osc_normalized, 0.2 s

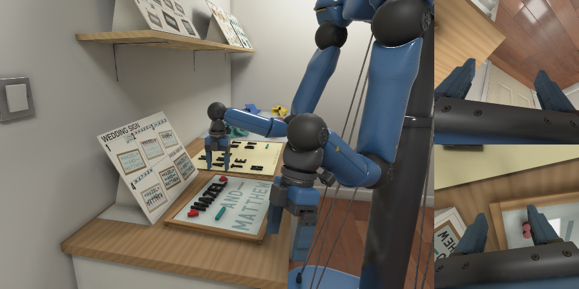R 514 -154 49, 0 1 -100, -95 30 0, 63. L 374 435 108, 17 12 -98, -30 95 6, 94. Base. Camera 501 944 463, 1 -96 -28, -100 -1 -2

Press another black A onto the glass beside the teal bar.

[0.002, -0.281, 0.000, -0.004, 0.004, 0.015, -0.34, 0.000, 0.000, 0.000, 0.000, 0.000, 0.000, -1.00, 0.000, 0.000, 0.000]
